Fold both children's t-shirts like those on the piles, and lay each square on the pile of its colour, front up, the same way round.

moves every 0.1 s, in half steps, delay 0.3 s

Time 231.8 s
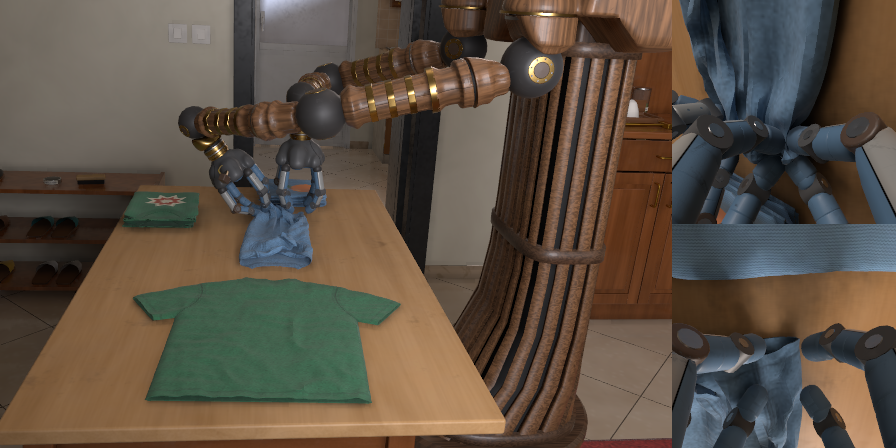C519 R487630684501600500579500439049t500466679i534500679m500534679r466500679e505560785 L463632680560580506447546428008t500516675i514502674m499488673r488501673e501557611

hold
L502500498
hold
R498504496
R496508496
R498508496
R502506498
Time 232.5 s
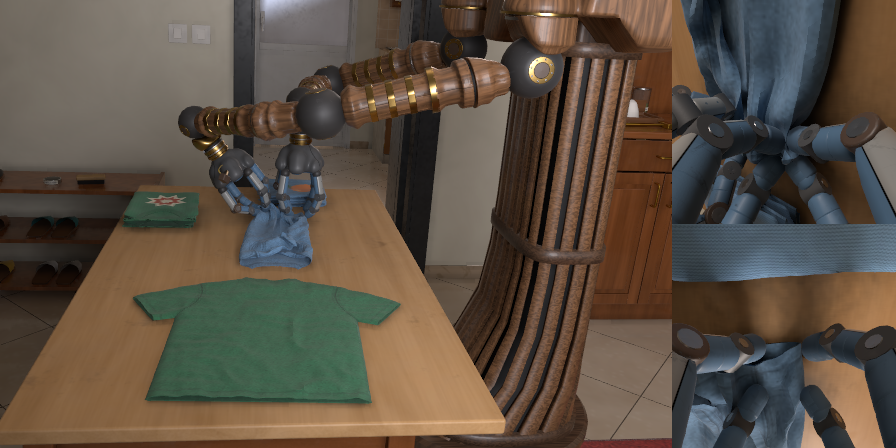C519 R487633684500600500579500439049t500466679i534500679m500534679r466500679e506562785 L463632680560580506447545428008t500516675i514502674m499488673r488501673e501557611

R502506498
R502504498r498500501
hold
R502506498t500502500i498500500m500498500r500500501
Rt500505498i494500497m500494497r505500498
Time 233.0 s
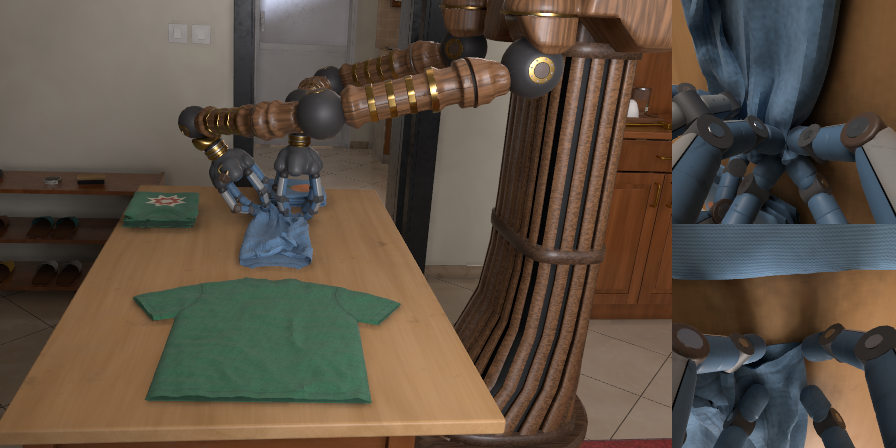C519 R486634683500600500579500439049t500466679i534500679m500534679r467500678e506562784 L463632680560580506447545428008t500516675i514502674m499488673r488501673e501557611

Rt500509496i487500495m500487495r511500496
Rt500511495i485500493m500485493r514500494
Rt500507497i490500496m500490496r509500496
R502502498t500502500i497500499m500497499r503500499
R502504498t500498502i503500503m500503503r497500503
Rt500496503i506500504m500505504r495500504
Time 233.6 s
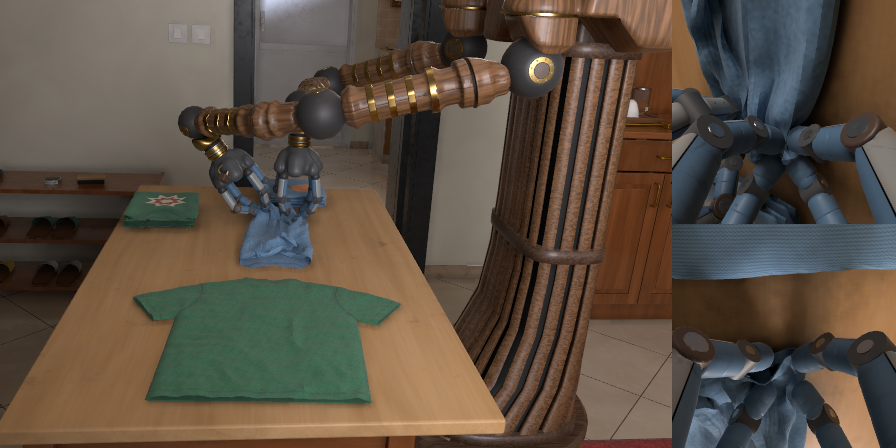C519 R486634683500600500579500439026t500476675i521500673m500521673r479500674e506563784 L463632680560580506447545428008t500516675i514502674m499488673r488501673e501557611

Rm500505503r495500503
R502504498i504500502m500504502r495500503
Rt500499501i503500502m500504502r495500503
Rt500498501i503500502r495500503
Rm500504502r494500503
R500506498t500498501i503500501m500504502
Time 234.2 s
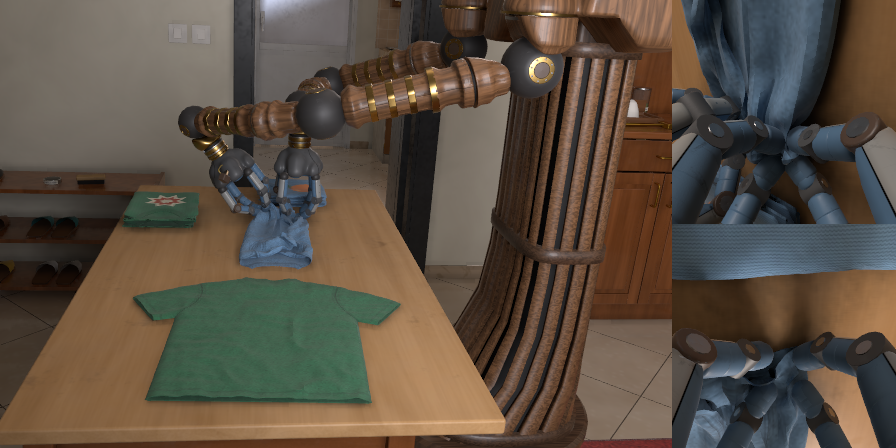C519 R486635683500600500579500439031t500474677i524500676m500524676r478500675e506563784 L463632680560580506447545428008t500516675i514502674m499488673r488501673e501557611

R500506496t500498501m500505502r494500503
Rt500501500i499500500m500500501r498500502
R502506496t500504498i494500497m500495498r503500499
Rt500506497i491500496m500493497r505500498
R502504498t500507497i490500496m500491496r507500497
Rt500510496i486500493m500487493r512500494
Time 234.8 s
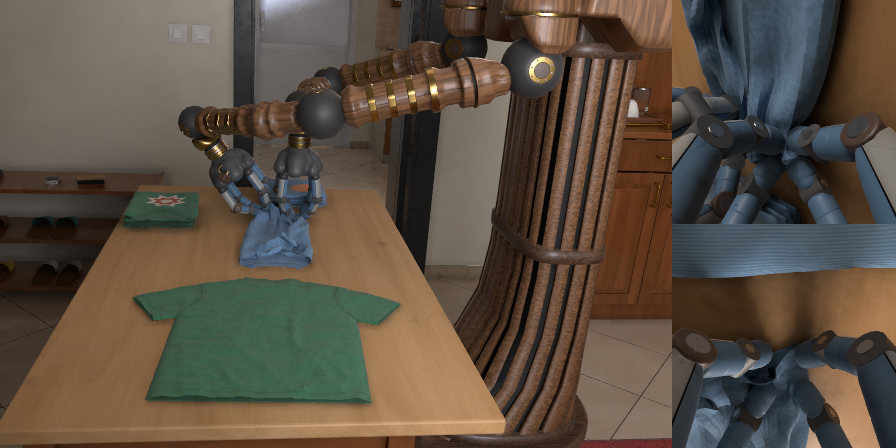C519 R486634683500600500579500439032t500473678i525500677m500524677r478500676e506563784 L463632680560580506447545428008t500516675i514502674m499488673r488501673e501557611

R502504498t500509495i487500493m500487493r513500493
Rt500506497i492500496m500492496r508500496
Rt500502500i497501499m500497499r503500499
R500504498t500500501i500501501m500499501r501500501
Rt500499502i502501502m500501502r499500502
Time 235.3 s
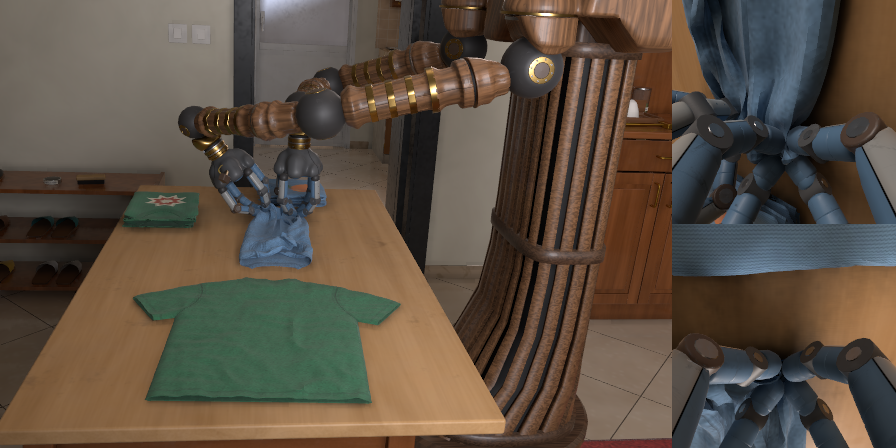C519 R486635683500600500579500439011t500483673i513499671m500514672r487500671e506563783 L463632680560580506447545428008t500516675i514502674m499488673r488501673e501557611

R502504498t500497502i503501503m500503503r497500503
R502506498t500497502i505501503m500504502r495500503
Rt500496502i505500503m500504502r494500503
Rm500504503r494500504
Rt500496503i504500503m500505503r493500504
Ri505500504m500505504r493500505
R502508496t500498501i501500501m500502501r496500502
R502508496t500504498i492500496m500493497r505500498
Rt500509496i486501493m500486493r512500494
R502506498t500510495i485501492m500485492r513500493
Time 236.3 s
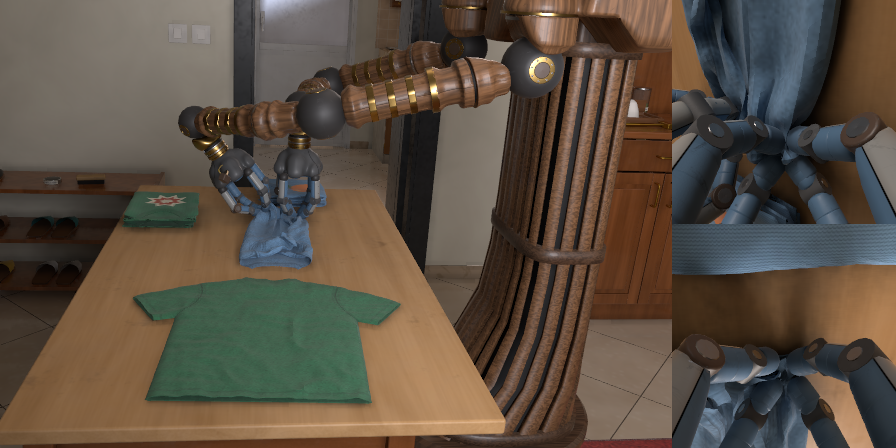C519 R486635682500600500579500439018t500481676i517500676m500518676r484500675e505563783 L463632680560580506447545428008t500516675i514502674m499488673r488501673e501557611

R502504498t500512493i483501489m500482488r517500489
Rt500514492i481501488m500480487r519500488
R502506496t500515491i482500487m499479485r521500486
Rt500515491m499479485
Rm499478485
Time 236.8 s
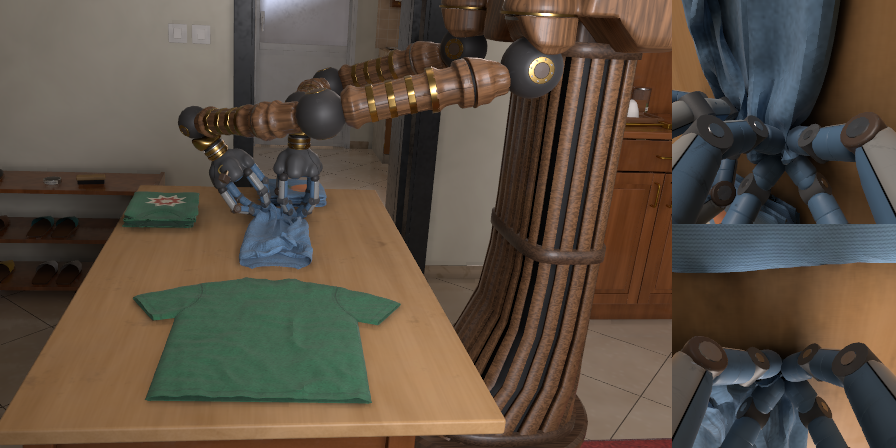C519 R486635682500600500579500439010t500484675i509500673m501513674r488500673e505563783 L463632680560580506447545428008t500516675i514502674m499488673r488501673e501557611

Ri483500488r521500486
R502506496t500515491
hold
R503506494
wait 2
R500506496
hold
R502504496
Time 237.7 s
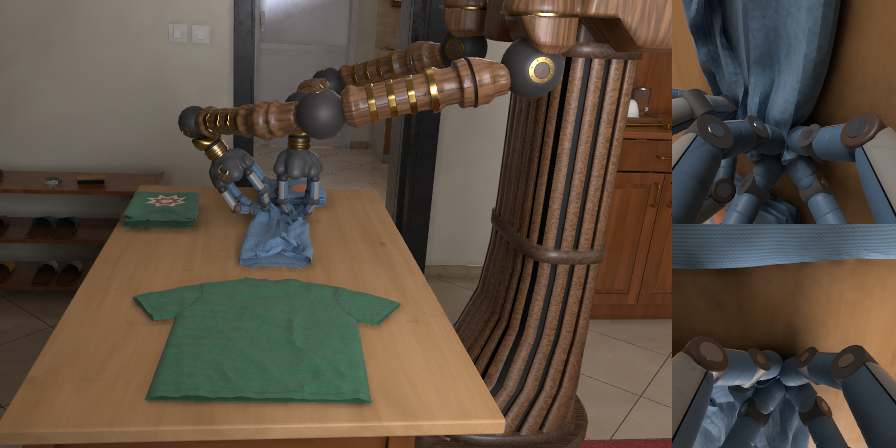C519 R486635682500600500579500439009t500484675i508500672m501513674r488500673e505563782 L463632680560580506447545428008t500516675i514502674m499488673r488501673e501557611

hold
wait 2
R502500496 L502494498
R502494496502498502500 L502488496502500500500
R502488496504498504500 L503484494
R503484494504500504500 L503484494504498500500
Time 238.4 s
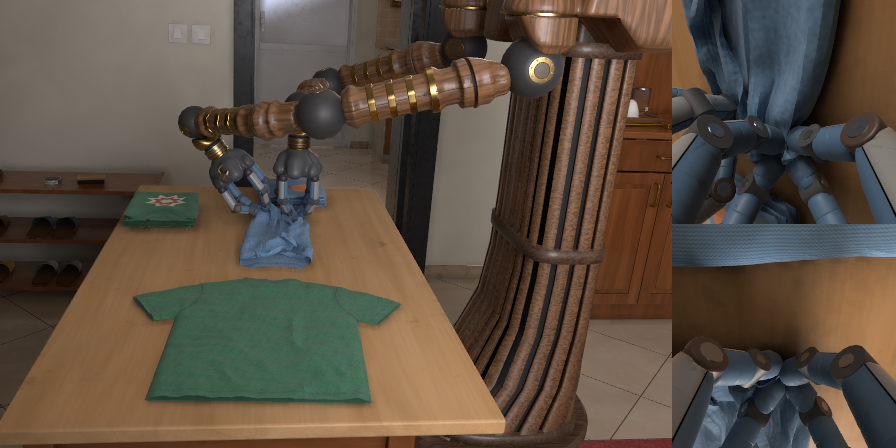C519 R486635681500600500579500439009t500484675i508500672m501513674r488500673e505563782 L463632680560580506447545428008t500516675i514502674m499488673r488501673e501557611

R503482492503500506500 L503482494506498503500
R503480492505500509500 L503482490506500503500
R503480490505500510500 L505480488506500503500
R503480486505500512500 L503478486506500503500e498484478
R506478482505500514500 L503478484506500505500
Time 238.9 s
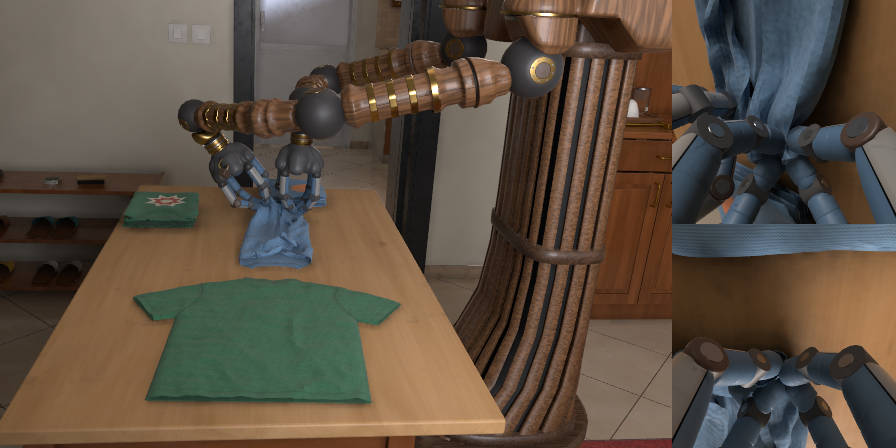C519 R486631680495600503579506439009t500484675i507500672m501513674r488500673e503561780 L462627679559580509447547430008t500516675i514502674m499488673r488501673e501556606

R506476480505500516500 L502478480505498507500
R504476476506498519500 L504478478505498509500
R504478476506498519500 L504476474505498509500
R504478472504498518500e479472466 L504476472505498510500
R505478468506498519500r522500486e472452459 L503476468507498511500
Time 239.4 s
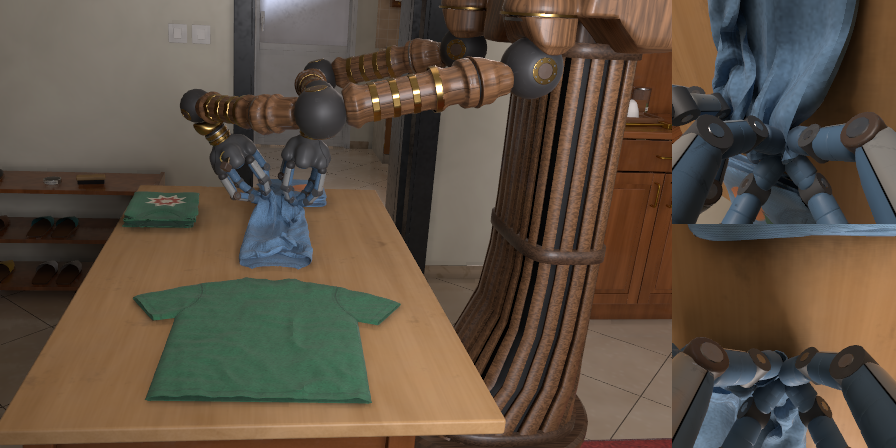C519 R486624677482598508578519440009t500484675i507500672m501513674r488500673e498556775 L463621675555583513445548432008t500516675i514502674m499488673r488501673e501553596

R505478464507498517500e468434451 L503478464507498511500
R505478462507498515500e469424443 L504478460505498510500
R504480458507498511500t500516490e471424439 L504480460507498511500
R504480456507498507500e480448436 L504482458507498511500
R504480454508500503500e483450440 L504482454507498509500
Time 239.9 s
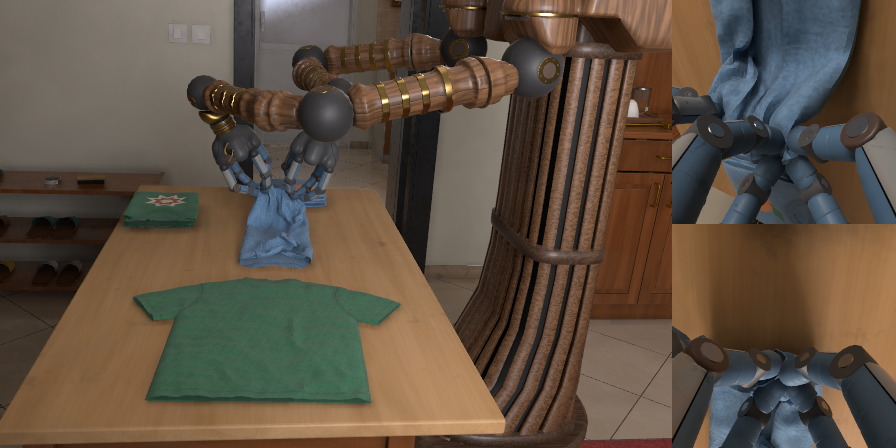C519 R486618668465593512574535443009t500484675i507500672m501512674r488500674e491546762 L463615667545587519441545433008t500516675i514502674m499488673r488501673e503551579

R504482452506500501500m499477485 L504482452507498509500
R503484448506500501500i483500488e490460435 L505488448507498507500e521492450
R503486448508500501500e492462431 L503490448508498503500e520492456
R503490446508500501500r522500485e496460431 L503490446508500501500
R502494450506500501500m499477484e500456436 L504494450506500501500
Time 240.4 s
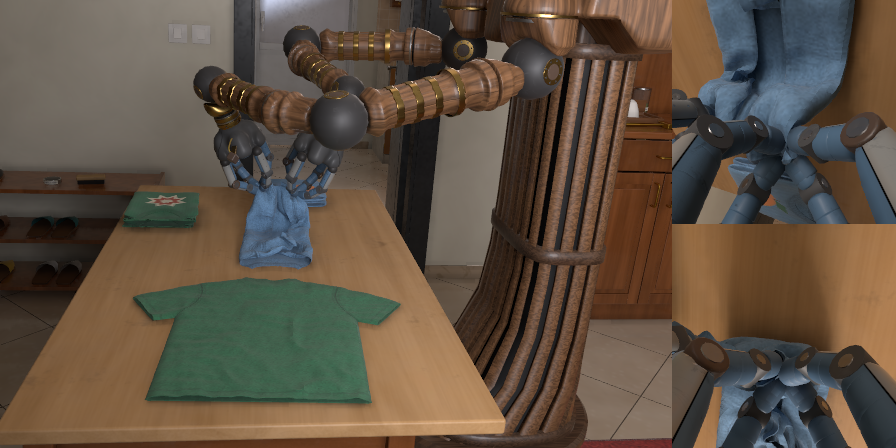C519 R487612656461590518573542446009t500484675i507500672m501512674r488500674e485531742 L463609655536590525438544435008t500516675i514502674m499488673r488500673e509551563

R503496468504500500500e501470462 L503496470504500500500
R503498490e501488492 L503500490
Le495502508
hold
hold
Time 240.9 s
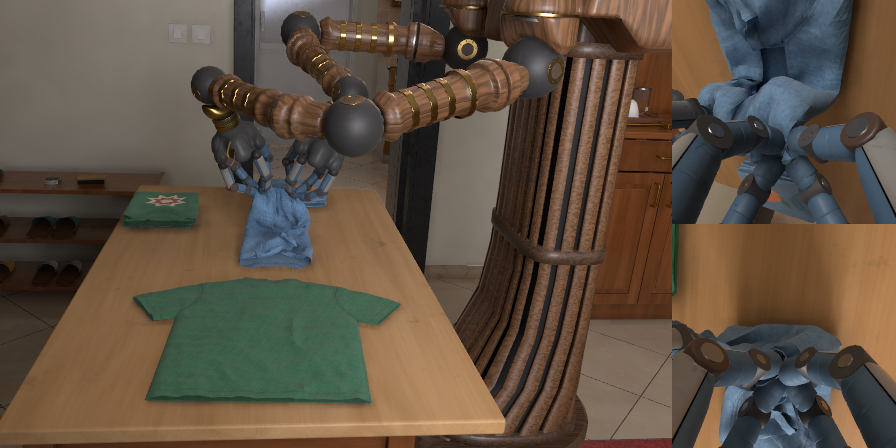C519 R487610645460589523572546448009t500484676i507500672m501512674r488500674e484522723 L464607644535589531438546437008t500516675i514502674m499488673r488500673e516551551

hold
hold
R502502496 L502502496
L502502496
R502502498
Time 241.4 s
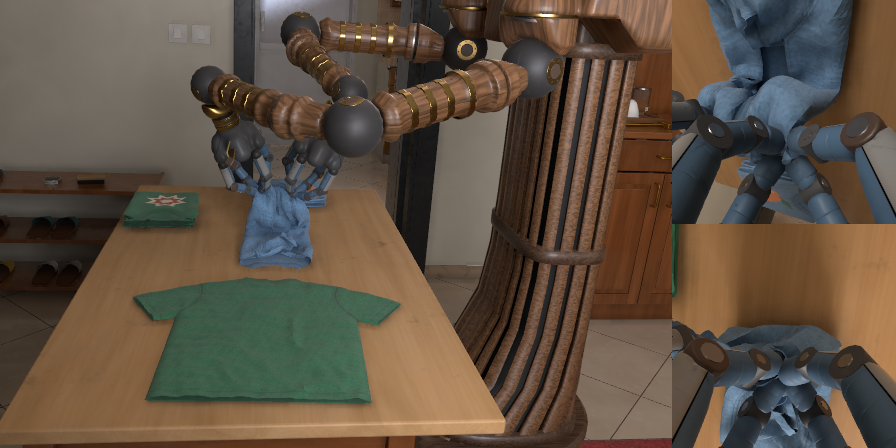C519 R487609645460589523572546448009t500484676i507500672m501512674r488500674e484522724 L464607644535588530438546437008t500516675i514502674m499488673r488500673e516551551

R502502498 L502502498
hold
hold
hold
hold
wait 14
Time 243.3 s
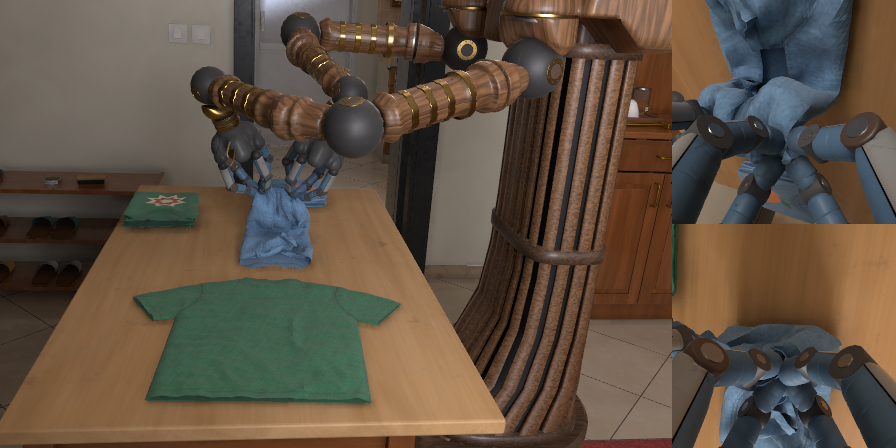C519 R487610645460589523572546448009t500484676i507500672m501512674r488500674e484522724 L464607644535588530438546437008t500516675i514502674m499488673r488500673e516552551

hold
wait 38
R503502488504502502500 L503502488504498502500
R502502476508502503500e504486460 L502502476506498503500
R503502466510500503500e507472446 L503502466510500503500e516508477
R503502462510500501500e509462441 L503504464510500501500e518510480
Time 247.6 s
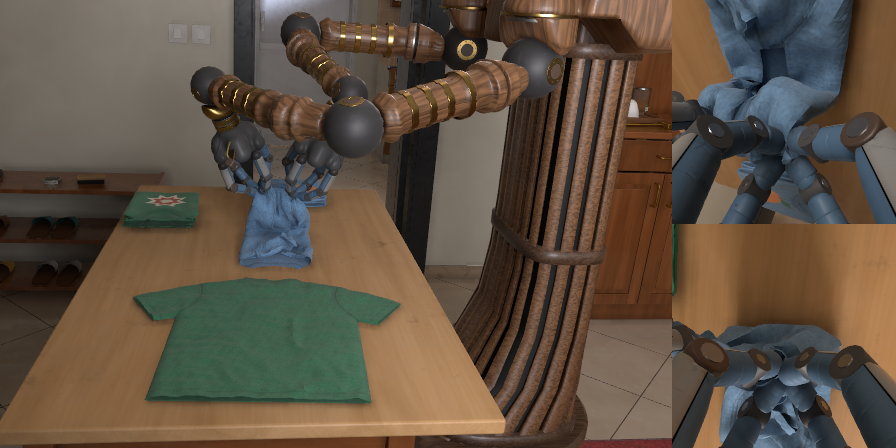C519 R487610645460589523572546448009t500484676i507500672m501512674r488500674e484522724 L464607644535588531438547437008t500516675i514502674m499488673r488500673e516552551

R503504462510502501500e509474441 L503506462512500501500e520512478
R503506462512500501500 L503510462512500501500
R504508460512500501500 L502510460512498501500
R502510460512500503500e518488433 L502512460514498501500
R502512460514500503500e525472424 L502514458514500501500
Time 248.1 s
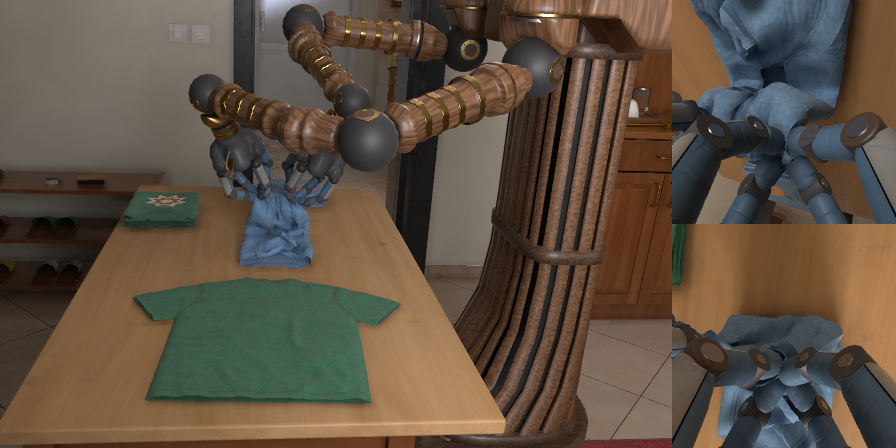C519 R487610636459585532571552452009t500484676i507500672m501512674r488500674e487517708 L464608635533586539437551441008t500516675i514502674m499488673r488500673e522556544

R504510458514500501500e524486430 L504516458514500501500
R504514458514500501500 L504518460514500501500
R503518462514500501500 L503520464514500501500
R503520466514500503500 L503522466514500501500
R503520468514500503500e529506440 L503522468514500501500e517518491
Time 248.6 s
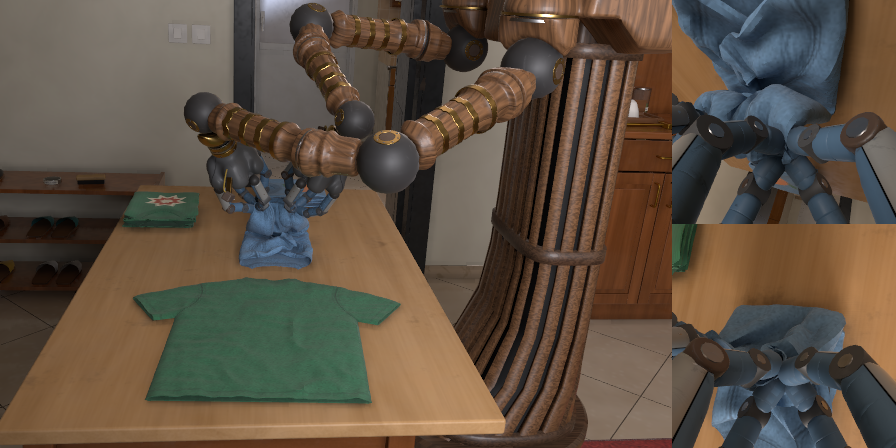C519 R487613625458580543570559459008t500484676i507500672m501512674r488500674e492516688 L464612624532580550437558448008t500516675i514502674m499488673r488500673e531563537

R503520470514500501500e534494439 L503522470514500499500
R502520472512500503500e531504447 L502522474512500501500
R502522476512498503500e526518458 L502524478512498501500
R502522482512498501500e523522462 L502522482512498501500r520500487
R501520484510500501500 L501522484512500501500
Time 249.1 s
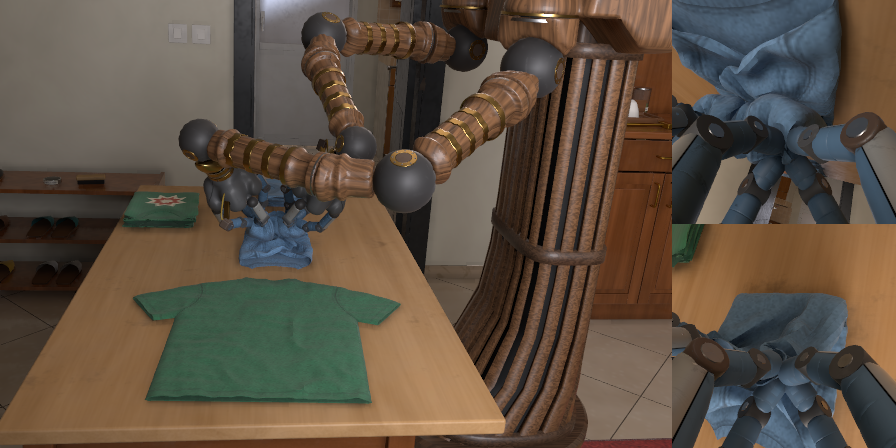C519 R488617617458572554569565467008t500484676i507500672m501512674r488500674e500520671 L464617616532573561437564456008t500516675i514502673m499488673r487500673e538570533

R503518486510500503500 L503520486510500501500
R503518490508500503500 L503518490508500501500t500486491
R503514492506500501500 L501514492506500501500
L502508496
hold
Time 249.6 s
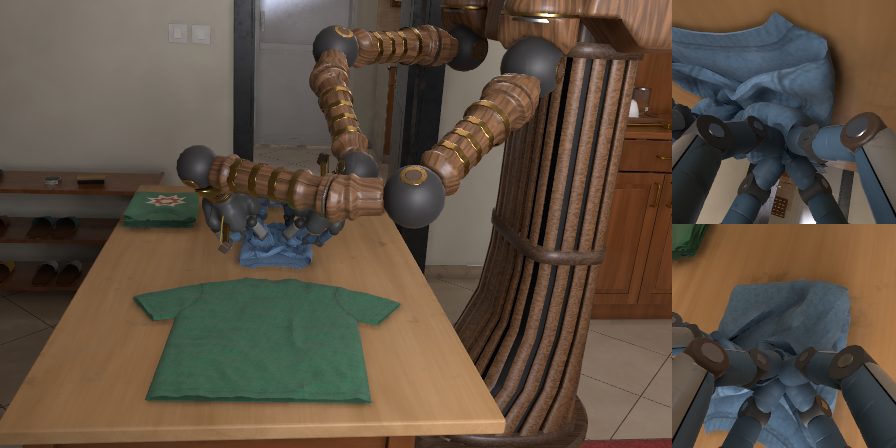C519 R488622613457566561568569474008t500484675i507499672m501512674r488500674e507527660 L464622612531567568436568463008t500516675i514502673m499488673r487500673e543577533

R502502500500498502500
hold
hold
hold
L500500502
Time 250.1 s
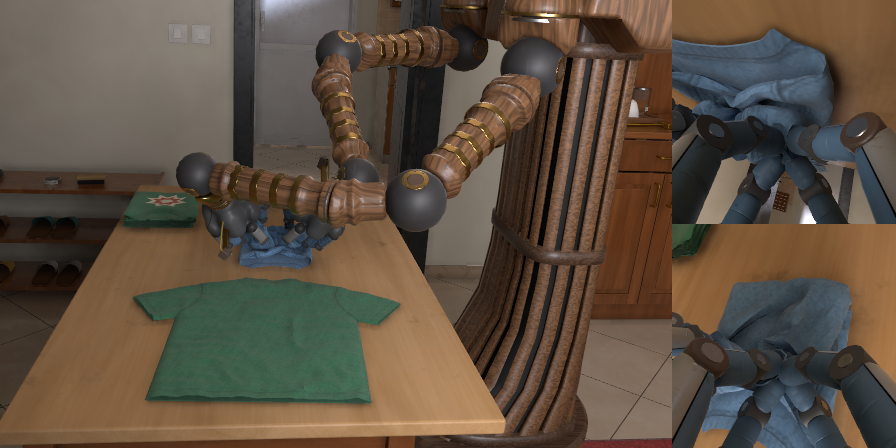C519 R488624612456564563568570476008t500484675i507499672m501512674r488500674e509529658 L464624611531565570436568464008t500516675i514502673m499488673r487500673e544579533

R502500502 L500500504
hold
L502502500502500500500
R500502500
hold
R502502500
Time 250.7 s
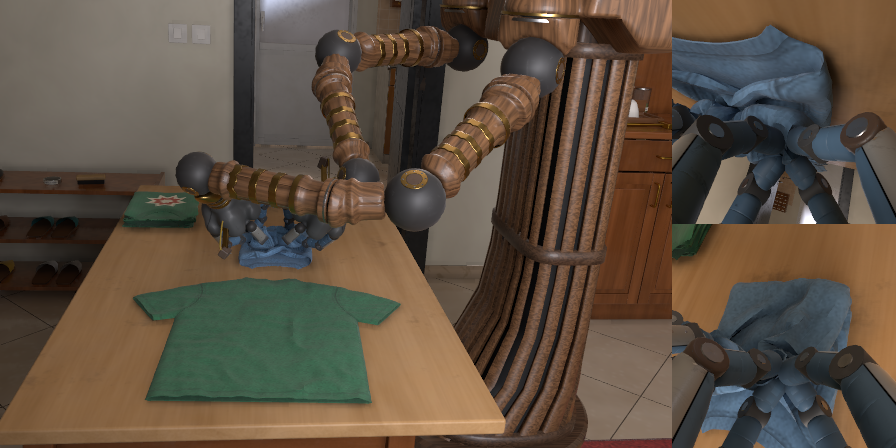C519 R488624612456564563568570476008t500484675i507499672m501512674r488500674e509529658 L464624612531565570436568464008t500516675i514502673m499488673r487500673e543579534

L502500500
hold
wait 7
R504500500496502498500t500514492i486501490m499481487r519500488 L500500500496500502500t500488493i482498488m501517489r517500489
R504500500492502497500t500506497i497501498m499492495r507500496 L498500500490502501500t500497498i494498496m501505497r505500497
R504500500490500497500t500491502i516501505m499511502r488500503 L498500498488502499500t500510503i511498503m501487504r488500504
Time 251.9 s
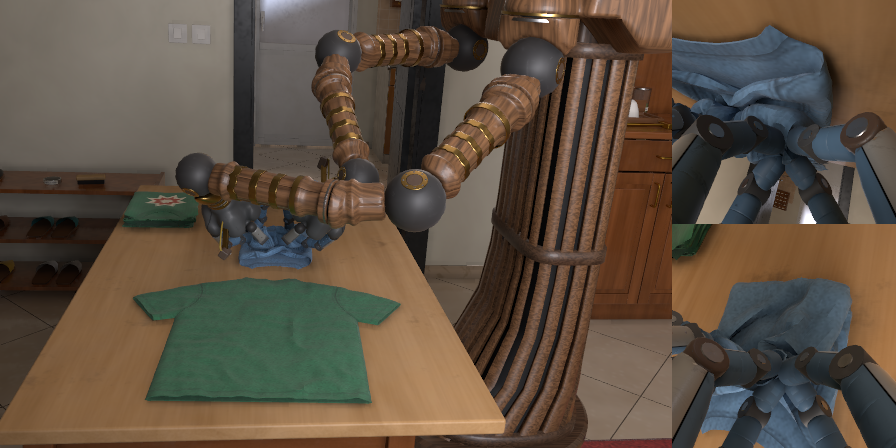C519 R488624612456564563568570476008t500484675i507499672m501512674r488500674e509529658 L464624612531564570436569465008t500516675i514502673m499488673r487500673e543579534

R506500501488500499500t500492503i516501507m499511504r488500505 L498500498488500499500t500510504i512498505m501486506r487500506
R506500499488500499500t500485503i523501507m499518505r481499505 L498500498488500499500t500516504i519499505m501479506r480500506
R504500498488500499500t500494502i510500503m499509503r491500503 L500500498488500499500t500506502i509500503m500490503r491500503
R504498496486500499500t500493500i509500501m499509501r491500501 L500500496486500499500t500506500i507500501m500493501r493500501
R506500497486500499500t500496500m500505500e486480521 L498498496486500499500t500502500m500498500e482470498
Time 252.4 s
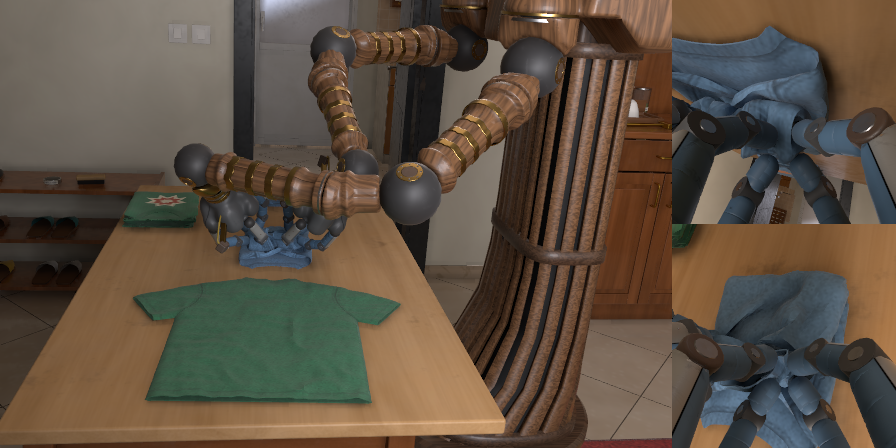C519 R489624612457570557569566470024t500477678i520500677m501521677r479500677e506527662 L463624611531570564436565459028t500525678i523500677m500477677r477500677e541576534

R506500499486500499500 L498498496486500499500
R506500497486500499500 L499500494484500499500
R505500492484502499500 L499500492484500501500
R505502490484502497500 L499500490484500501500
R507502489482500496500 L499502486482500500500
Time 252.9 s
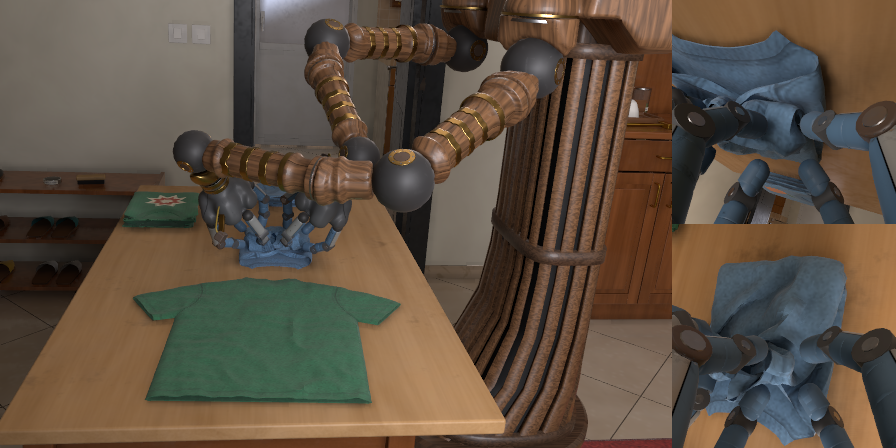C519 R490624611458578547570561462045t500468679i532500679m500532679r468500679e502523667 L463624610533578554437561451045t500533679i532500679m500468679r468500679e537570533

R507504487482500496500 L500504482482498500500
R508504483480500496500 L500502480482498500500
R506504478480502496500e488492525 L500502478480500502500e484466501
R508504481482502494500e490492521 L500502478482500502500e486466499
R506502480484500495500 L500502476484498501500
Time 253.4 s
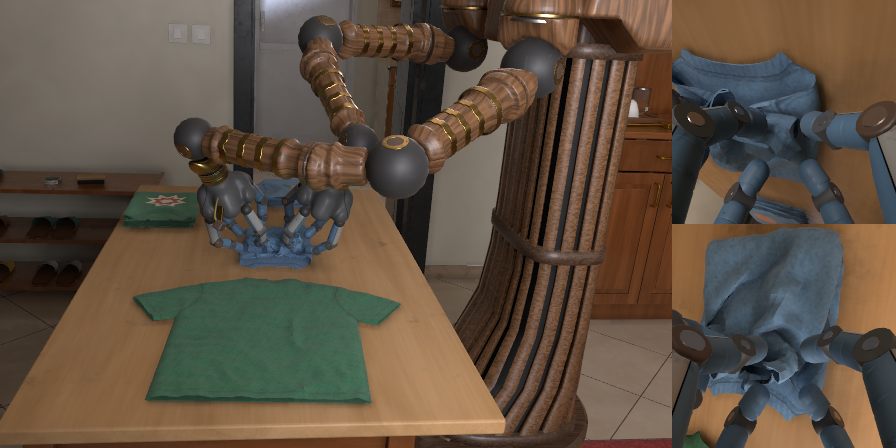C519 R491625607461585534571552452046t500467679i532500679m500533679r468500679e498522674 L462624606532585541438552441045t500533679i533500679m500468679r468500679e534564533

R506500476484500497500 L500502476484498501500
R508500475486500497500 L500500474486500503500
R508502475488500497500 L502500472488500503500
R506502474488502497500 L502500472488500501500
R506500478488502495500 L500502476488500501500
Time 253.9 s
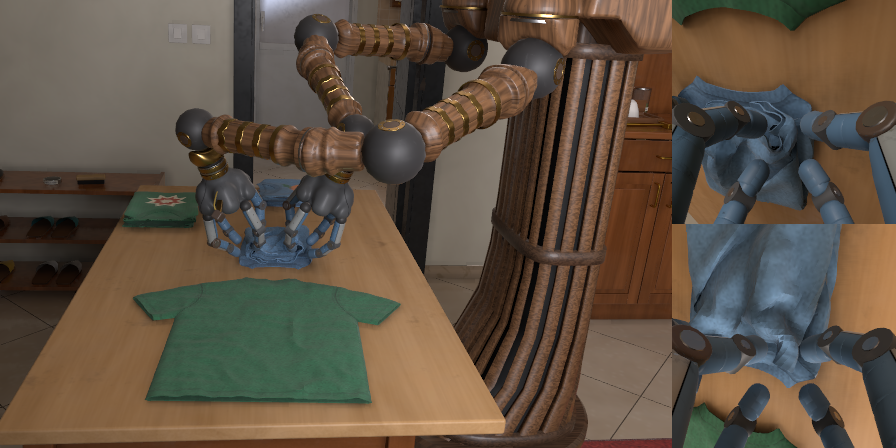C519 R493625601465591520572540444046t500467679i532500679m500533679r468500679e496522679 L461625599531591526438540432045t500533679i533500679m500468679r468500679e532557532

R505500484488500495500 L499500484488500503500
R507496491488500495500 L499496492488500503500
R506490497490500495500 L498490496490500505500
R506482499490500495500e490484527 L498482498490500505500
R506476499491500493500e489482529 L498474498490500505500
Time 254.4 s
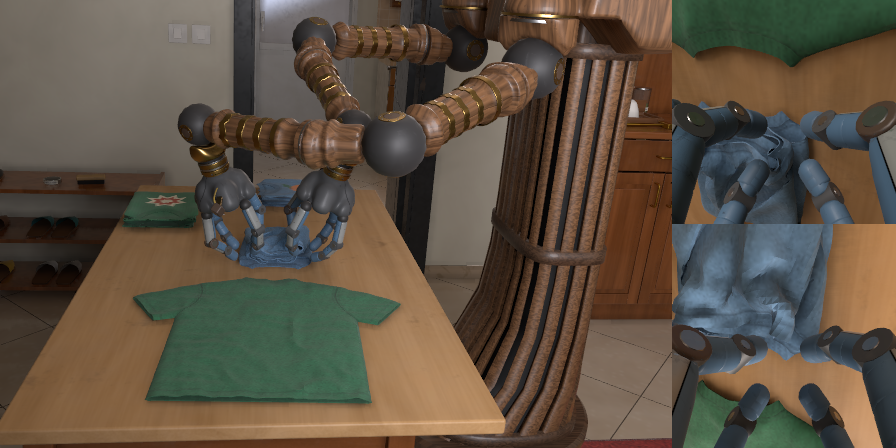C519 R494625595469594510573531439046t500467679i532500679m500533679r468500679e494523682 L461625593529594515438531428045t500533679i533500679m500468679r468500679e532554531

R506466499491500491500e489482531 L500466500491500505500e492466499
R506460499493500491500 L498460498491500507500e492460497
R506456501493500491500 L498456498491500507500
R506458501493500491500 L498456500493500507500
R504474498 L500472500496500504500
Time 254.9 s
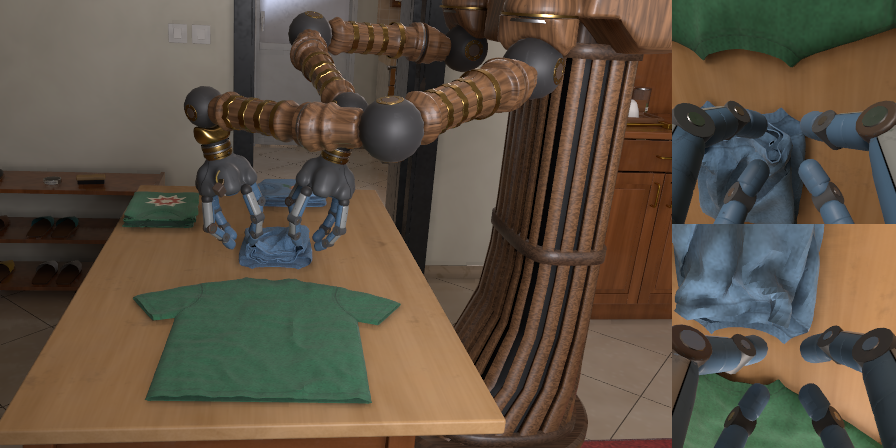C519 R496618595475597502575520437046t500467679i532500679m500533679r468500679e492520689 L460618592524597506437521426045t500533679i533500679m500468679r468500679e531547531

hold
R502502498
hold
L502502498
hold
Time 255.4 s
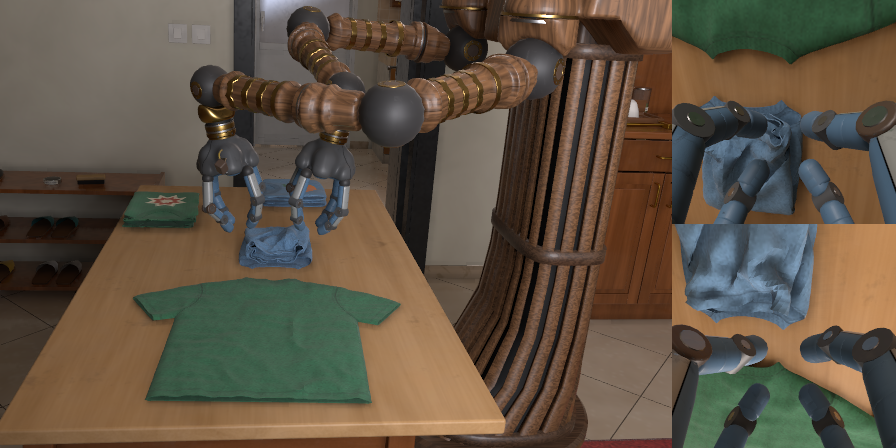C519 R497610595480598498576514436046t500467679i532500679m500533679r468500679e490518694 L459610592521598501436515425045t500533679i533500679m500468679r468500679e530541530

R502500504500504500500i501500500m500501500r499500500 Lt500494500i494500500m500506500r507500500
R501500512500512498500 Lt500488500i489500500m500512500r512500500
R500502520498518498500 L502502500t500487500i488500500m500513500r513500500
R500502526498520498500e494492524 Lt500497499i496500498m500504498r505500498
R499500530498522498500e494490526 L502500500t500490495i485500493m500515492r516500492
R499500530498526498500e494494528 L502500500t500497500i496500500m500503500r503500500
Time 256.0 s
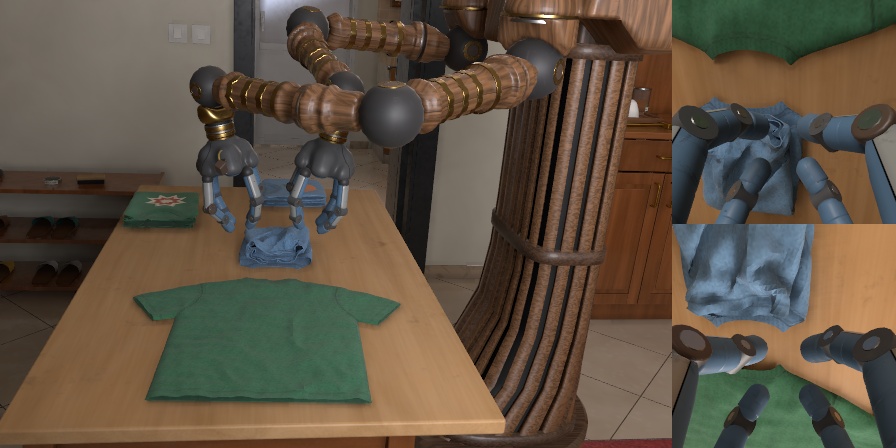C519 R497610596480598499573514433046t500467679i533500679m500533679r467500679e490518695 L459610592521598502436515425035t500527679i528500679m500472679r473500680e530541530

R497502532498528496500 L502502502t500494498i492500497m500508497r508500497
R497502534498528496500 Lt500490494i486500491m500515491r515500491
R497504536498530496500 L500500500t500501501i502500501m500498501r499500501
R497504536498532498500 L502500502t500497499i496500499m500504498r505499498
R497504538498532498500e495494536 L502502502t500502502i503500503m500497502r498499502
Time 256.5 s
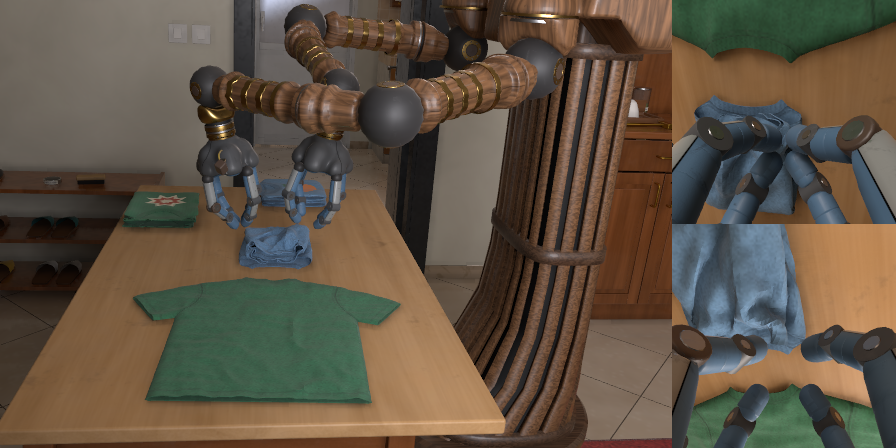C519 R496610605483598501556510418047t500467679i533500679m500533679r467500679e488517702 L459610593521598502436515425012t500516677i516500677m500485677r485500677e530541531

R497506538496534496500 L502502502t500504502i506500503m500494503r495500503
R493506536496536496500 L502500500500498500500t500504503i505500504m500495504r493500504
R495508536498536496500 L502500502
R495508534498534496500 L502502502r498500501
R493510534496536496500e496504540 L502502502
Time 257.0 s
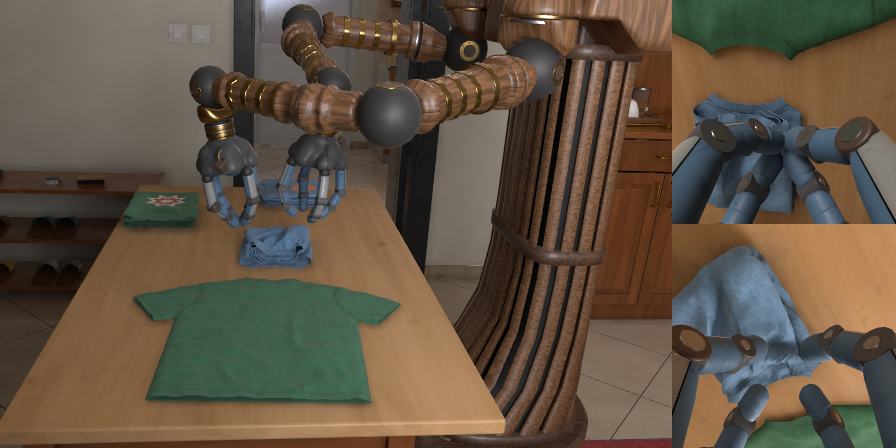C519 R494611616486599502528506404047t500467679i533500679m500533679r467500679e486517713 L459610593521598502436515425010t500515677i514500676m500486676r487500677e529542531

R495512532496536496500e497502538
R495512530498536496500e499506534 L502502500
R494514528498536496500e499512534 L502502500
R494516526496536496500e499514532 L502502502
R494514524496536496500e501508532 L500498502
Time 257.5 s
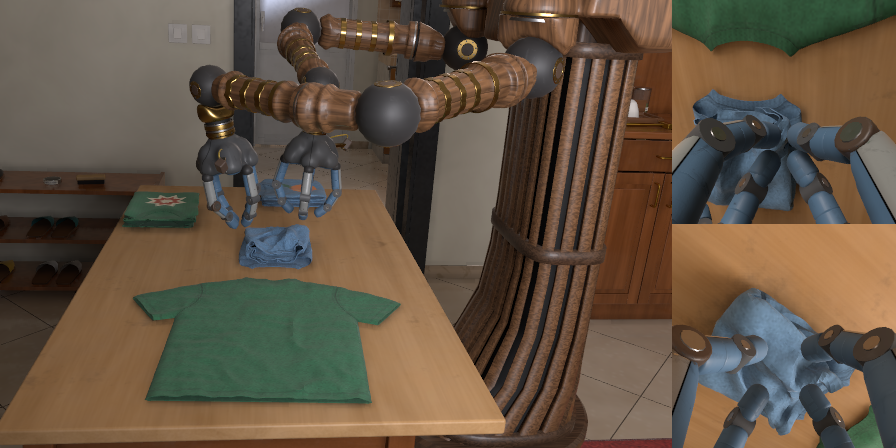C519 R492613626492600503494502400047t500467679i533500679m500533679r467500679e485520723 L458610594521598502437515424016t500518679i518500679m500482679r483500679e529541531

R498518522496534496500e499512530 L502504502e493496505
R496518518498534496500e499514528 Le493490505
R497516514498534496500e500514522 L502498500
R499522514498530496500e502516524 L504504502e495502506
R497520512496526498500e500512522
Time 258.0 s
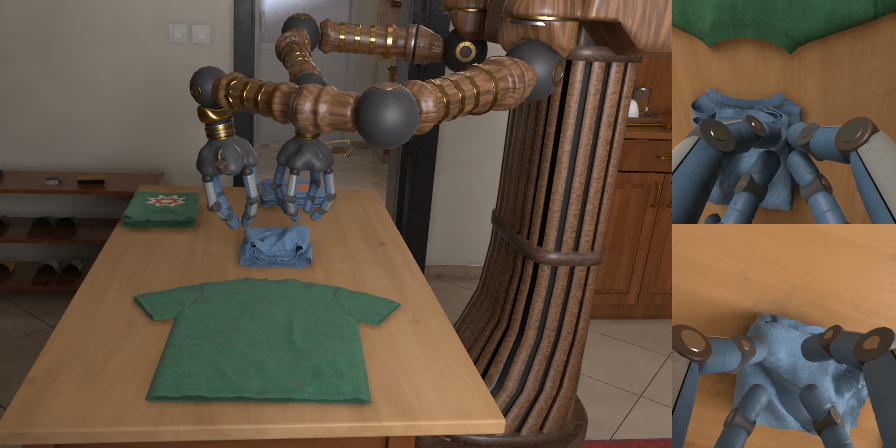C519 R490617633497600502460501408047t500467679i533500679m500533679r467500679e484523732 L458611595521598502437515424016t500518679i518500679m500482679r483500679e528542532

R499520508498520500500 L502502500
R497516506 L500498500
R500518504 L502502500
R500518502500500500500 L502502500
R502518500 L502502502
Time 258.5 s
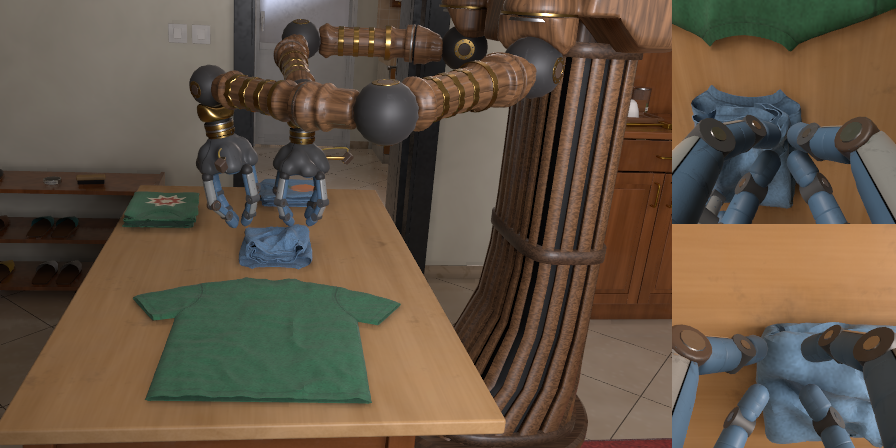C519 R489622637500600500436500423047t500467679i533500679m500533679r467500679e485527737 L458610596521598502437515424016t500518679i518500679m500482679r483500679e528541532

R502516500
R502512500
hold
hold
hold
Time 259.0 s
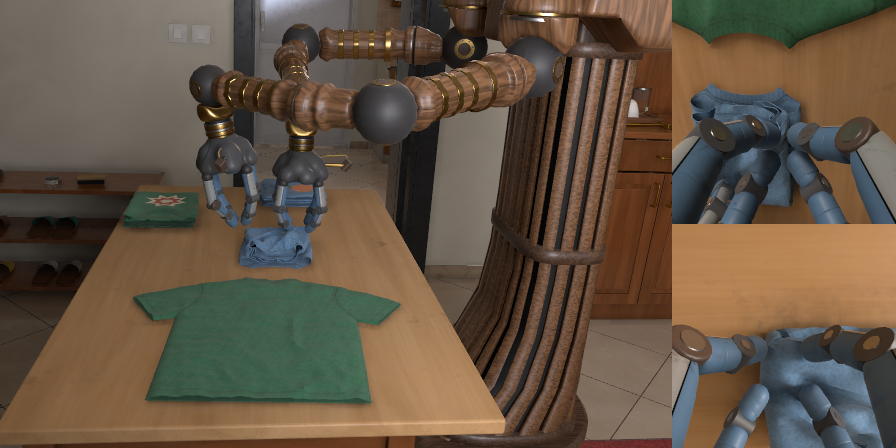C519 R489626638500600500436500423047t500467679i533500679m500533679r467500679e485530737 L458610597521598502437515424016t500518679i518500679m500482679r483500679e528541533

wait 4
R502508496
R504516496
R504520496 L502502496
R502516496
R502510496
